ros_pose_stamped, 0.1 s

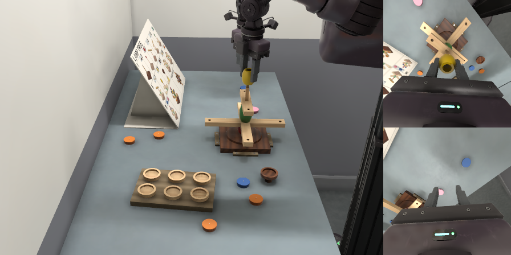R 395 -300 171, 0 0 -100, -42 -91 0, 43. L 330 -9 237, 0 1 -100, -77 64 0, 38. Base. Camera 166 1192 764, 24 -83 -51, -96 -28 1
right_pose: {position: {x: 0.3946, y: -0.3001, z: 0.1711}, orientation: {x: -0.976, y: 0.216, z: -0.001, w: 0.001}}
right_gripper: {position: 0.0430}
left_pose: {position: {x: 0.3302, y: -0.0090, z: 0.2365}, orientation: {x: -0.422, y: 0.907, z: 0.004, w: 0.004}}
left_gripper: {position: 0.0381}
base: {forward: 0.0000, left: 0.0000, turn_left: 0.000}

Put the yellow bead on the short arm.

right_pose: {position: {x: 0.3946, y: -0.2999, z: 0.1711}, orientation: {x: -0.976, y: 0.217, z: -0.001, w: 0.000}}
left_pose: {position: {x: 0.3306, y: -0.0089, z: 0.2249}, orientation: {x: -0.422, y: 0.907, z: 0.004, w: 0.004}}
left_gripper: {position: 0.0282}
base: {forward: -0.0001, left: -0.0001, turn_left: 0.000}
